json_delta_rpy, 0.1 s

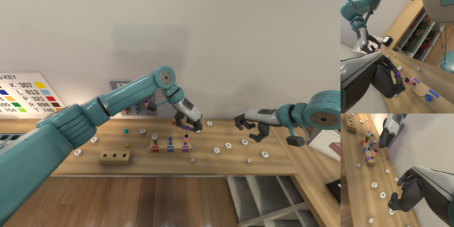R 427 -276 152, 1 0 -100, 82 57 1, 15, tips 17 26 106, 17 68 108, 6 44 74. L 456 -68 139, 0 0 -100, 34 94 0, 5, tips 18 -32 106, 18 -60 108, 6 -45 62. Base. Head 0 45. Camera 135 0 548, 71 0 -71, 0 -100 0

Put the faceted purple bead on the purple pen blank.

{"left": {"position": {"x": -0.1, "y": 0.0, "z": -4.1}, "grip": 0.00}}
